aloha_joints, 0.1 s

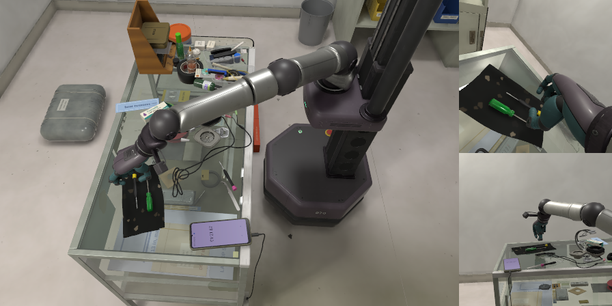R joints -48 70 -39 26 25 50 18, 693 489 798, 6 2 -100, 95 32 6, 21, tips 16 22 109, 16 74 110, 7 43 74, -10 40 66, -22 40 58. Torso joints 470. Camera 385 966 1631, 3 -58 -81, -100 -6 0
[-0.839, 1.226, -0.685, 0.446, 0.440, 0.876, 0.312, 0.22, 0.016, 0.022, 0.109, 0.016, 0.074, 0.110, 0.007, 0.043, 0.074, -0.010, 0.040, 0.066, -0.022, 0.040, 0.058, 0.470]

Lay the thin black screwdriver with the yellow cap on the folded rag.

[-0.881, 1.148, -0.738, 0.513, 0.460, 0.926, 0.311, 0.59, 0.015, -0.007, 0.125, 0.015, 0.102, 0.125, 0.007, 0.043, 0.074, -0.010, 0.040, 0.065, -0.022, 0.040, 0.059, 0.470]
